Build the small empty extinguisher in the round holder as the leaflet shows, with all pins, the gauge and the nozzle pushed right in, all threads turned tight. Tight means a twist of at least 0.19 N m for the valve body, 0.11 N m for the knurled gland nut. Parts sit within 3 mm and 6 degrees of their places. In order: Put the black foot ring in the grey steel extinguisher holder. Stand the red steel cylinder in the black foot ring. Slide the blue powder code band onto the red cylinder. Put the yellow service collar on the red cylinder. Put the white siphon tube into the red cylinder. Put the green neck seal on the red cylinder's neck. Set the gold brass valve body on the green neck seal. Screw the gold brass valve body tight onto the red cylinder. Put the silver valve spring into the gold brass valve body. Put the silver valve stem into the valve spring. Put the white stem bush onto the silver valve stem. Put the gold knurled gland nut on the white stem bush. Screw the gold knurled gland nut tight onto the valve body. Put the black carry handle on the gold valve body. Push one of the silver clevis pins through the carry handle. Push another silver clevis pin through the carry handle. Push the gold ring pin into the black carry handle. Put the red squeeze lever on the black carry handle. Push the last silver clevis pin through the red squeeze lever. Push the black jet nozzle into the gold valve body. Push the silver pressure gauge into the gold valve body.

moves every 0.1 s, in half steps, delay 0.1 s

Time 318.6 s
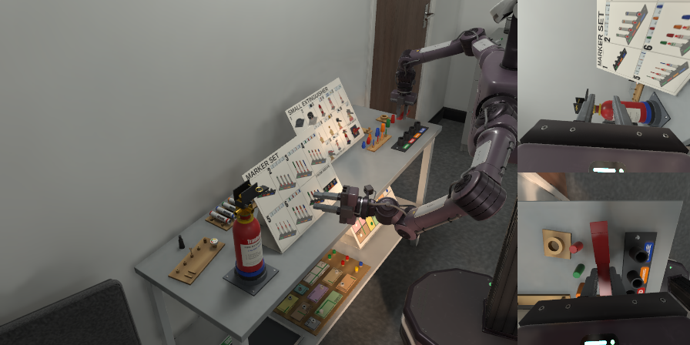C533 R652757748500600500586500450021e706657707 L528716537405499532498600498032e616666465

R456474463500458500500 Le493500504
R455476461500456500500
R456476458500456500500
R457474456500458500500
R458474455500458500500
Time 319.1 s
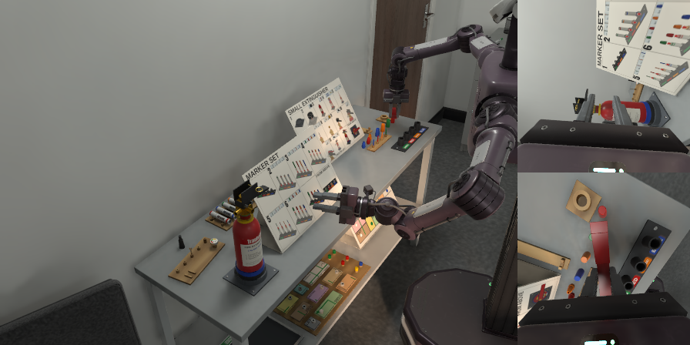C533 R641752738500600500599500485021e703654707 L528716537405499532498600498032e616666465

R458476455500456500500
R459474452500456500500
R461472451500458500500
R460472449500458500500
R462472448500456500500e469480497
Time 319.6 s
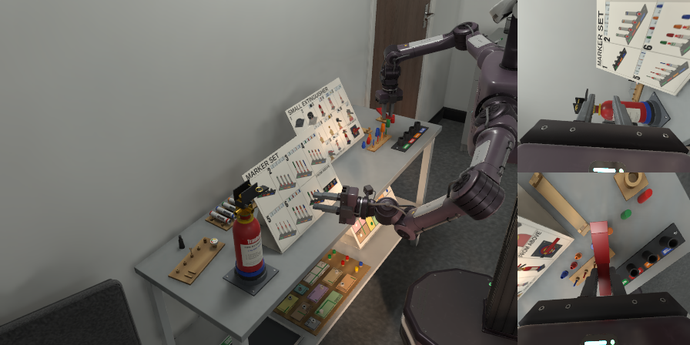C533 R628744724500600500595500530021e696650707 L528716537405499532498600498032e616666465

R463472447500456500500
R463470447500458500500
R465468446500458500500
R465466446498456501500
R469466444498456501500
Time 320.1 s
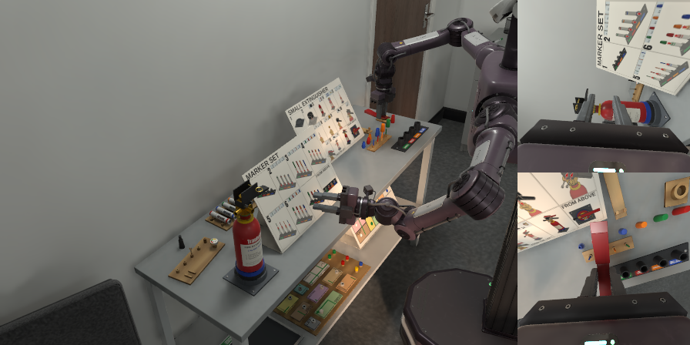C533 R618736709500600500575500566021e689646706 L528716537405499532498600498032e616666465

R470464443500458500500
R471462445500458500500e464474488
R473462444500456500500e463472487
R475460443500456500500e465462483
R476460445500458500500e466458480
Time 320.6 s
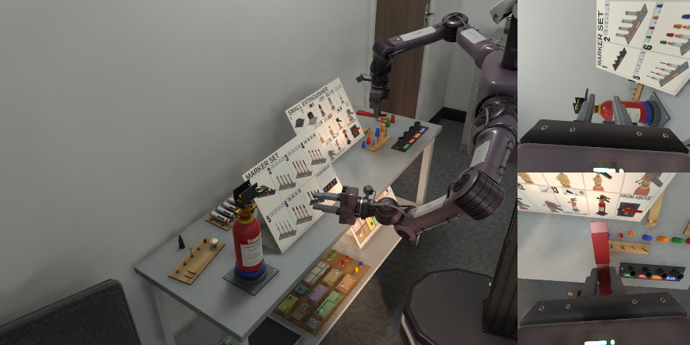C533 R611727695500600500545500589021e683640703 L528716537405499531498600498032e616666465

R478458446500458500500
R482456444500456500500e469462478
R484454443497456499500e471454473
R486452446497458499500e473458472
R487450445500458500500e478462473
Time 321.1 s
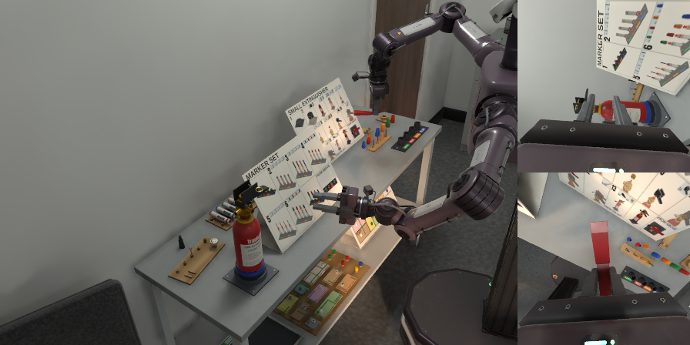C533 R605715679501600500505500600021e675629698 L528716537405499532498600498032e616666465

R490448446500456500500e482454469
R494446448498456501500e486454467
R497444449498458501500e489458469
R499442450500458500500e491452464
R502440451500456500500e495450459
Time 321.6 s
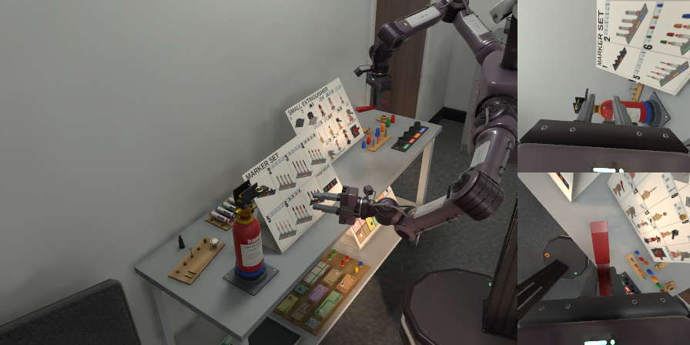C533 R603700664500600500464500593021e672617689 L528716536405499531498600499032e616666465

R505438451500456500500
R506436453498458501500
R508438457498460501500e509456458
R511442462499462498500e513452454
R511456471500472500500
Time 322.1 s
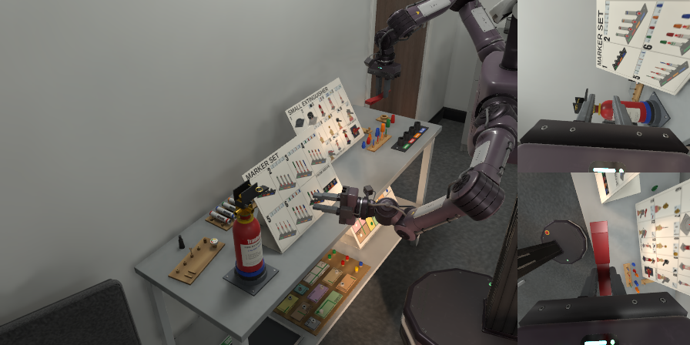C533 R604684651500600500430500571021e674604679 L528716536405499532498600499032e616666465

R508472482500482500500
R506486494
hold
R504498502498500501500
hold
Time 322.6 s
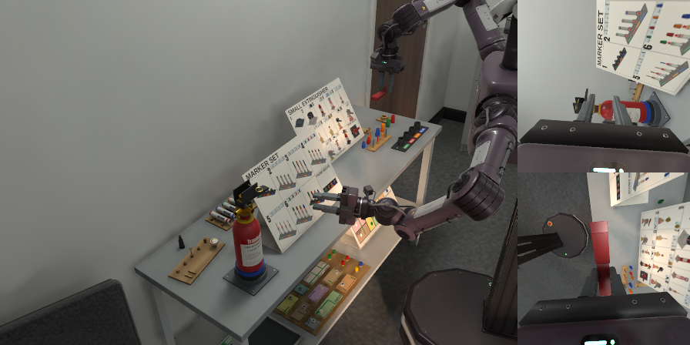C533 R605678648501600500422501563021e676600675 L528716537405499532498600498032e616666465

hold
R503500501
hold
hold
R502502503
hold
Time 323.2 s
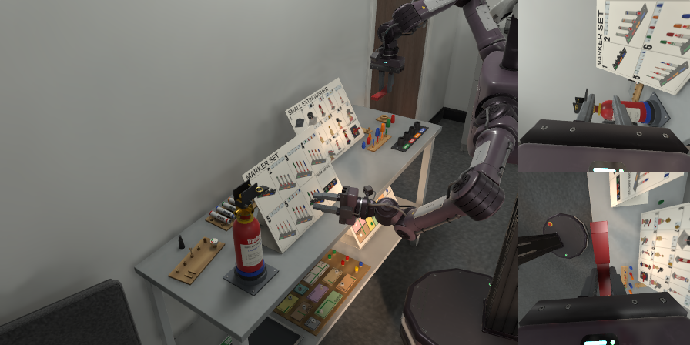C533 R605679648500600500422501563021e676600675 L528716536405499532498600499032e616666465

hold
hold
B502503501
B506510504
B513521508
B520532512
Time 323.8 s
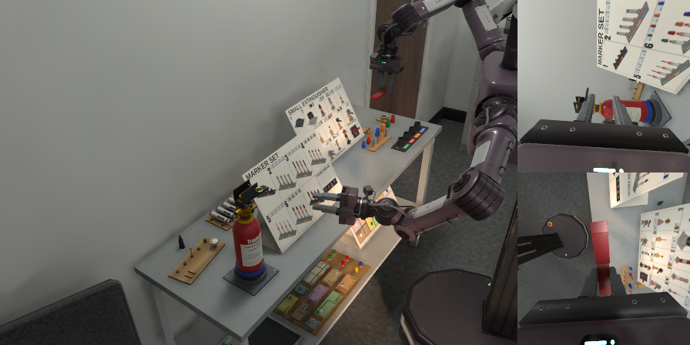C533 R603679646500600499422500562021e671600672 L526715534405498531498600498032e613666461

B526541515
B529548518
R502498496502500499500 L501500497500500500500 B531552519
R506496499 B532553520
B532552520
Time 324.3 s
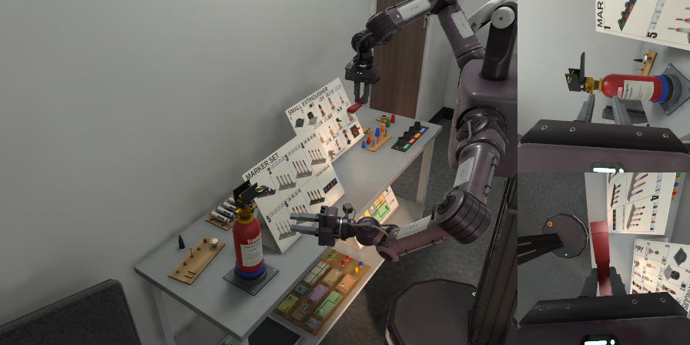C533 R573679622501600500418501557021e639600652 L504716506403499524498600498032e596666438

B529548518
B525541515
B520533513
B515523509
B508512505
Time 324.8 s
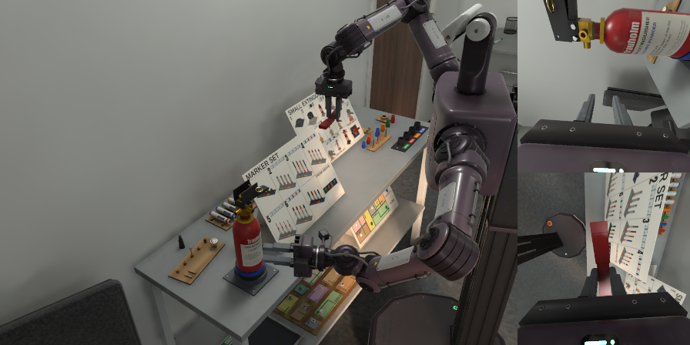C533 R548679599501600500414501552021e615600635 L487717478402499519499600498032e583666419

B504506502
B507509504
B515519507
B524529511
B531538515
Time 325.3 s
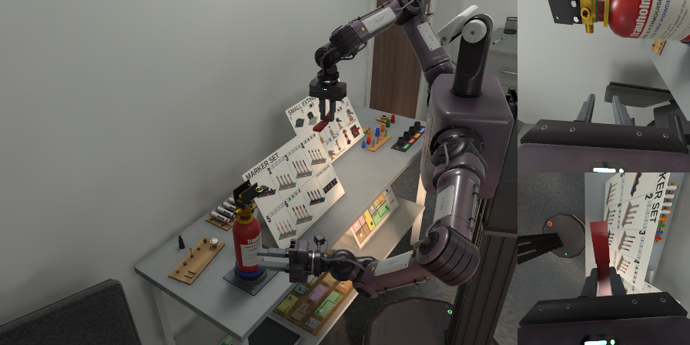C533 R542678594500600500413500550021e603600628 L482715471401498516498600497032e577666412

L492506491 B535544518
B538548519
B539549519
B537547518
R506498503 B534543517
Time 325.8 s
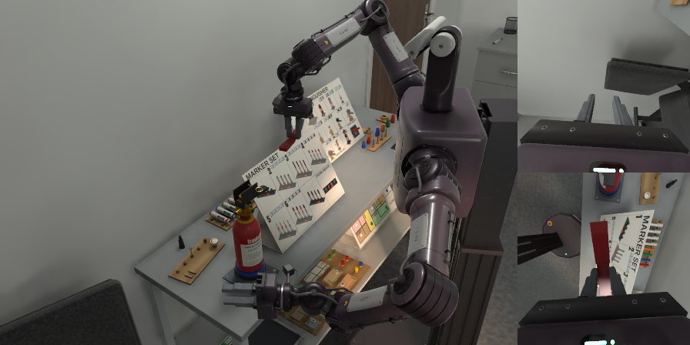C533 R510679565501600500410501544021e571600605 L460716439400499510499600498032e560666387

B531539515
B525532512
B518522509
B510512505
hold
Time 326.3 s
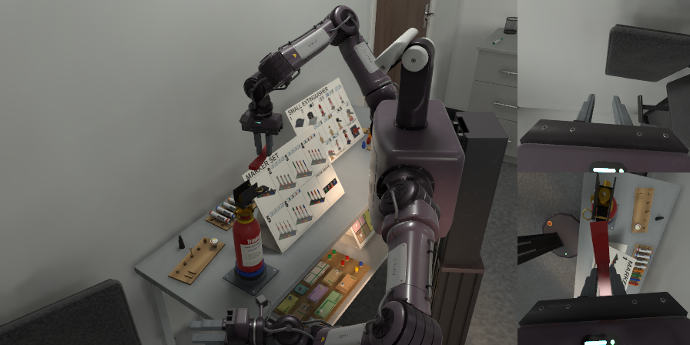C533 R491679545501600501408501540021e553600591 L446717417400499505499600498032e550666372

hold
hold
hold
hold
hold
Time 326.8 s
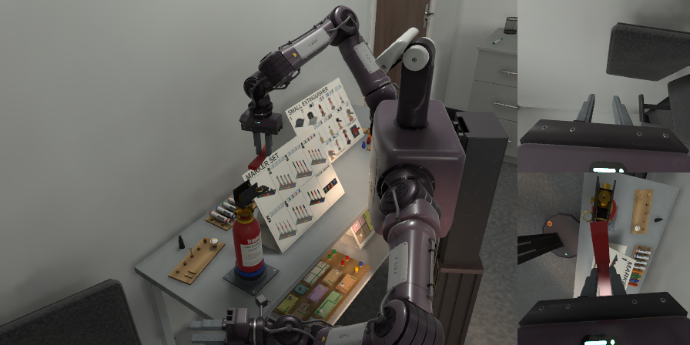C533 R492679546501600500408500540021e552600591 L447716418400499505499600498032e550666373

hold
hold
hold
hold
R501500497500502500500
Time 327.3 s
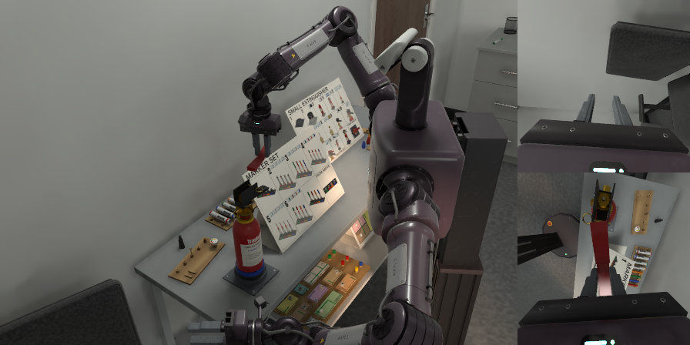C533 R491679546501600500408500540021e552600591 L447716418400499505499600498032e550666373

R500502491500504500500
R498506488498508501500
R497508483498510501500
R497508479499510503500
R496510477499512503500
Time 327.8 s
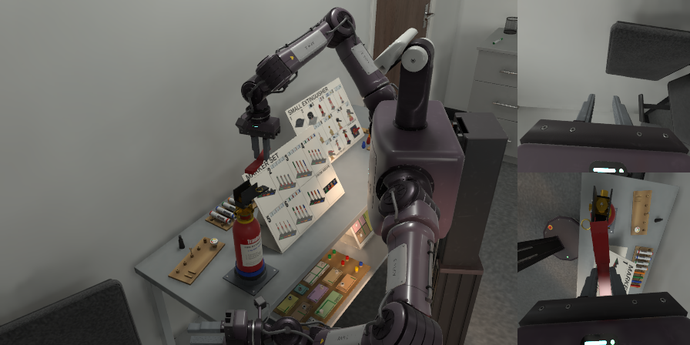C533 R490680542500600500411500545021e550601589 L446716418400499505499600498032e550666373

R496510477498512501500
R494508478498512501500
R494510478498512501500
R496510477498512501500
R497508479499512503500
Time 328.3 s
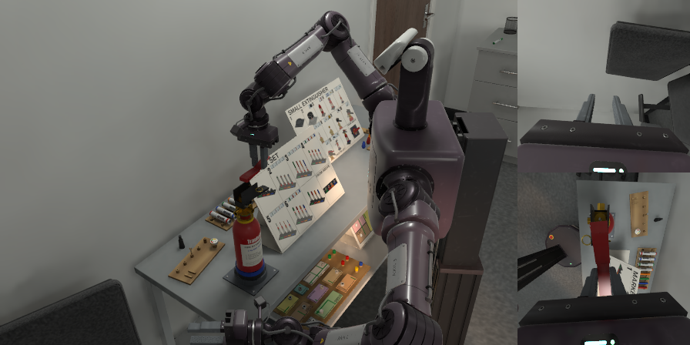C533 R488683536500600499416500554021e546602587 L446716418400499505499600498032e550666373

R496508481499512503500
R497506483498510501500
R498504488498506501500
R499502494498504501500
R501502497
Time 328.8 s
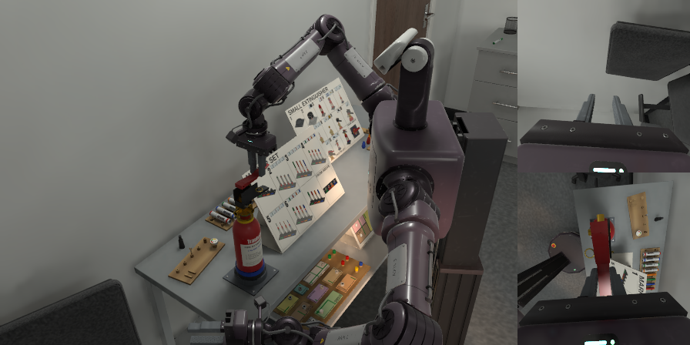C533 R487685530498600498422500562021e542604585 L446716418400499505499600498032e550666373

hold
hold
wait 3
R505498502
hold
hold
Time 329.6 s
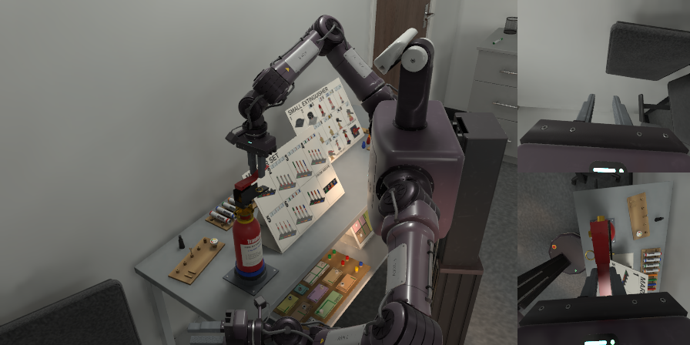C533 R487686530498600498422500563021e542604585 L446716418400499505499600498032e550666373

hold
R499500503
R499504503
R499508503
R501508502
R501506502
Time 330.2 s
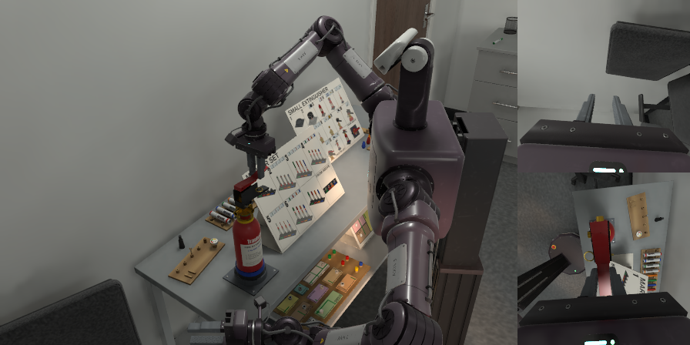C533 R486687530498600498422500563021e541605585 L446716418400499505499600498032e550666373

R504506502
R504506502
hold
hold
hold
R504502502
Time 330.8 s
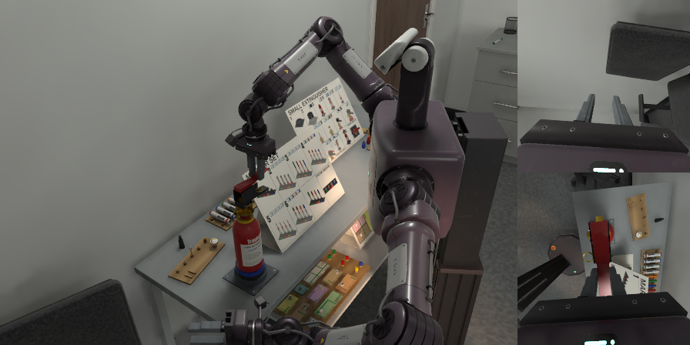C533 R486688530497600498422499563021e541605585 L446716418400499505499600498032e550666373

R504498502
R504496502503500498500
R504494502
R503494501
hold
hold
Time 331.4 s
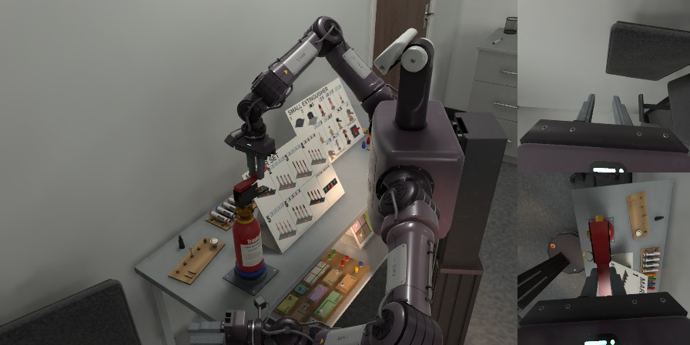C533 R486687530499600500422499563021e541604584 L446716417400499505499600498032e550666373

hold
hold
R504500502497500499500
hold
R504502502498500501500
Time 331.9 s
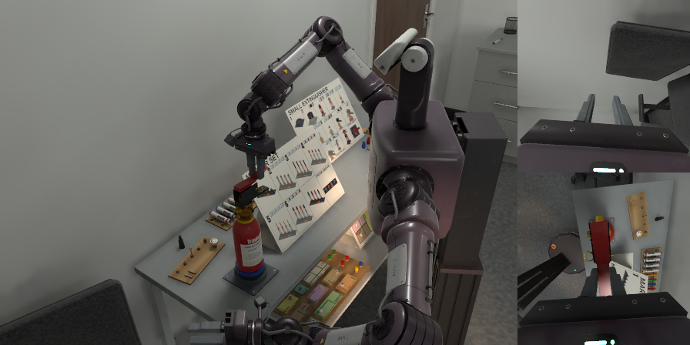C533 R486687530499600498422500563021e541605585 L446716417400499505499600498032e550666373

R503504501
R503506501
hold
R504504502
hold
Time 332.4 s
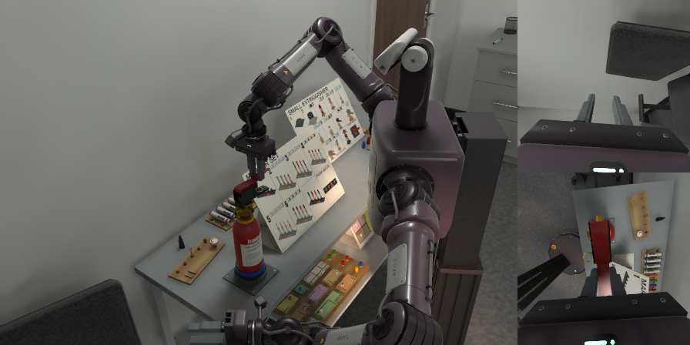C533 R486688530499600498422500563021e541605585 L446716418400499505499600498032e550666373

hold
hold
R501500502
R501504502
R503508501
R503510501
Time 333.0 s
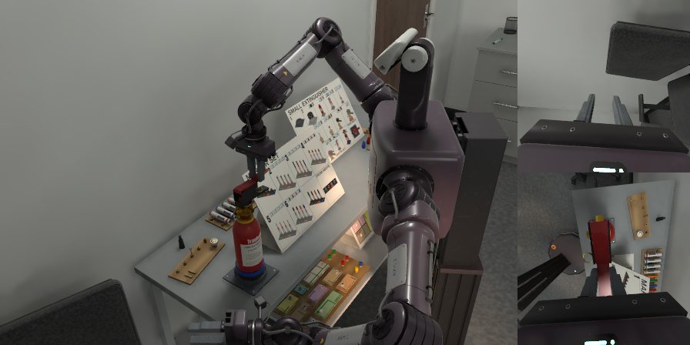C533 R486689530498600498422500563021e540605585 L446716418400499505499600498032e550666373

hold
R504504502
hold
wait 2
R501498502500500500513 L503498501500500500490
hold
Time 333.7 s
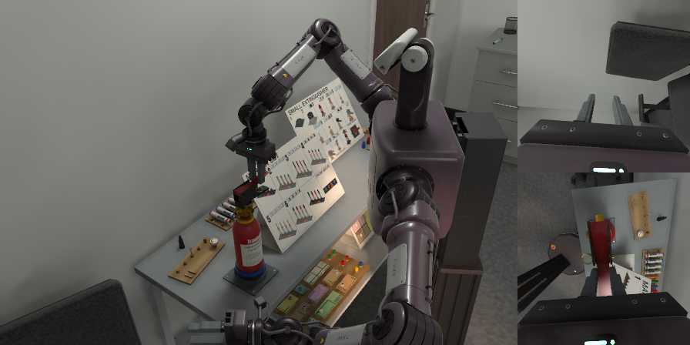C533 R486691530499600498422500563021e540606585 L446716418400499505499600498032e550666373

hold
hold
hold
hold
R504494502 L500488504
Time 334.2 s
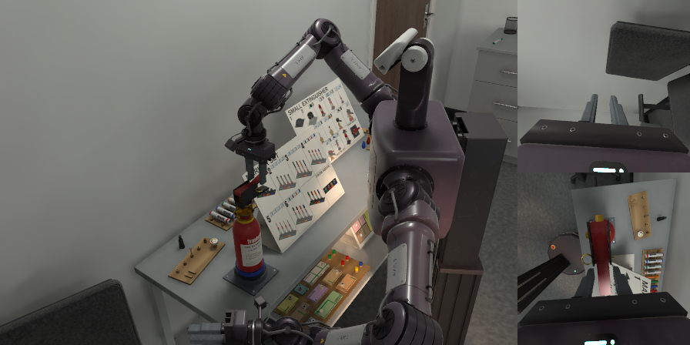C533 R486691530499600498422500563034e540606585 L446716417400499505499600498022e550666373

R504488502 L498474505
R504476502 L494450510
R503462505 L490424515
R497458520500500504500 L488404520
R488464544501500511500e528484509 L487398526
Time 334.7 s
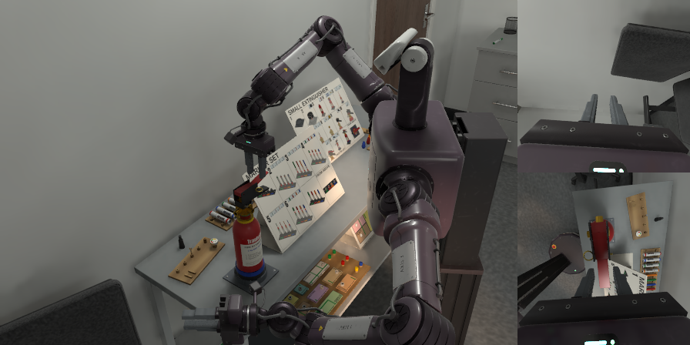C533 R486684532497600498422499563034e543604585 L444700420400499505499600498022e556660371

R478476570503500514500 L485396534
R470486588504500519500 L483396539
R465494600503500521500 L483402547
R462494604504500523500 L483408555
R462494604505500525500 L485416566497502499500
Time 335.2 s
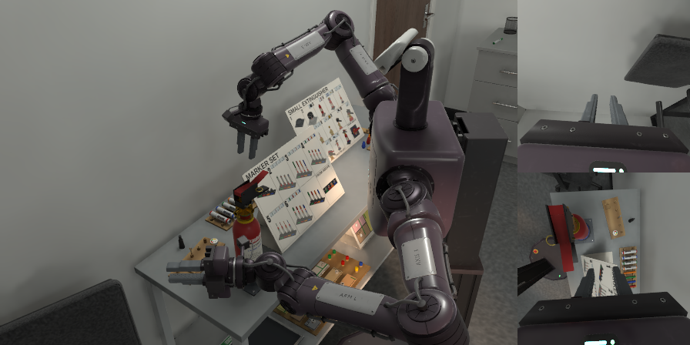C533 R476680555480598501424484563034e553604597 L438674432400499505499600498022e558657370

R463492601505500525500 L485426575495502498500
R463494601505500525500e527534551 L488442589486506496500
R462494604505500525500e523548556 L488460601472512491500
R464494603504500523500e522550552 L489480607458520487500e416498534
R467492597505500520500e518550545 L493500610450526485500e413492542
